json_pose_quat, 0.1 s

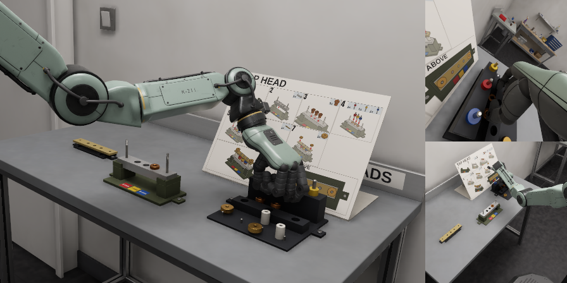R 712 -310 43, 0 0 -100, 3 -100 0, 18, tips 22 30 128, 23 82 130, 8 53 89, -13 48 79. Camera -70 -858 453, 69 66 -29, 71 -71 6
{"arm": {"position": [0.712, -0.310, 0.043], "rotation": [0.001, 1.000, 0.013, 0.001], "gripper": 0.018, "thumb": [0.022, 0.030, 0.128], "index": [0.023, 0.082, 0.130], "middle": [0.008, 0.053, 0.089], "ring": [-0.013, 0.048, 0.079]}}

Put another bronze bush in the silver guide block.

{"arm": {"position": [0.713, -0.311, 0.027], "rotation": [0.001, 1.000, 0.013, 0.002], "gripper": 0.015, "thumb": [0.022, 0.032, 0.127], "index": [0.023, 0.078, 0.129], "middle": [0.008, 0.053, 0.088], "ring": [-0.013, 0.048, 0.078]}}
